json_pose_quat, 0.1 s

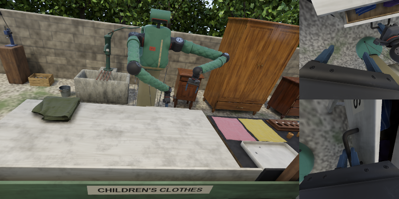R 512 147 712, 50 0 -87, 87 0 50, 12. L 490 365 945, 0 -4 -100, -42 -91 4, 90. Base. Camera 1838 -256 1565, -86 14 -48, 9 99 12
{"right": {"position": [0.512, 0.147, 0.712], "rotation": [0.182, 0.681, 0.685, 0.182], "gripper": 0.012}, "left": {"position": [0.490, 0.365, 0.945], "rotation": [0.020, 0.977, -0.213, 0.006], "gripper": 0.090}, "base": [0.000, 0.000, 0.000]}

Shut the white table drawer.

{"right": {"position": [0.544, 0.146, 0.711], "rotation": [0.202, 0.676, 0.679, 0.204], "gripper": 0.000}, "left": {"position": [0.490, 0.366, 0.944]}}
